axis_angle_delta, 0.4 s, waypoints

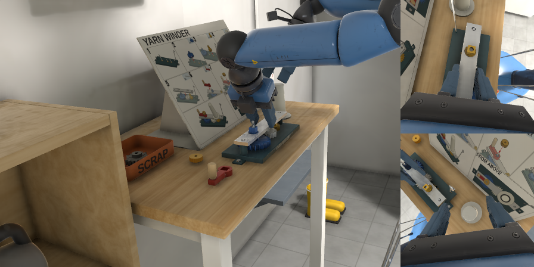R 501 -127 122, 33 45 -83, 81 -59 1, 74. L 455 61 56, 0 -56 -83, -100 0 0, 33. Base. Camera 79 903 357, 52 -79 -33, -85 -53 -8

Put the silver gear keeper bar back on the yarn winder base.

right position: 0.0 -0.1 0.0; rotation: -0.03 0.39 0.92 0.5
left position: 0.0 0.0 -0.1; rotation: 1.00 -0.07 -0.05 0.5; gripper: 4.8
base: 0.0 0.0 0.0
